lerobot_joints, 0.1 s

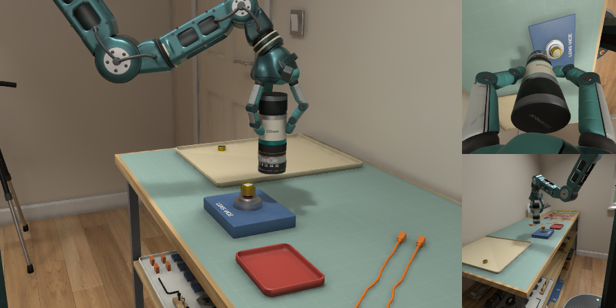R joints 41 25 93 -15 -82 -160, 427 -343 197, -1 1 -100, -44 90 1, 51, tips 0 -33 151, 30 17 152, -29 17 151. Torso joints 813. Base. Camera -373 -1033 447, 67 68 -28, 71 -70 0
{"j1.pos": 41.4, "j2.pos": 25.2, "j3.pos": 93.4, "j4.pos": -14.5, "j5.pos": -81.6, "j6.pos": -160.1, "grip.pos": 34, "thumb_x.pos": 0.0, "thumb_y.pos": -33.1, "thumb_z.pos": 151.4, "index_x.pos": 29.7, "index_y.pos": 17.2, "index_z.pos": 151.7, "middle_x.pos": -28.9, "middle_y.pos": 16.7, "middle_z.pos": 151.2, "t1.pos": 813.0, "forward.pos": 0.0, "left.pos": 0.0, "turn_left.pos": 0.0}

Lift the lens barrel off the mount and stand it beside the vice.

{"j1.pos": 38.6, "j2.pos": 32.7, "j3.pos": 78.3, "j4.pos": -18.1, "j5.pos": -75.3, "j6.pos": -153.4, "grip.pos": 24, "thumb_x.pos": 0.0, "thumb_y.pos": -4.4, "thumb_z.pos": 137.6, "index_x.pos": -6.3, "index_y.pos": -6.8, "index_z.pos": 128.6, "middle_x.pos": 6.0, "middle_y.pos": -6.3, "middle_z.pos": 129.2, "t1.pos": 813.1, "forward.pos": 0.1, "left.pos": 0.0, "turn_left.pos": 0.0}
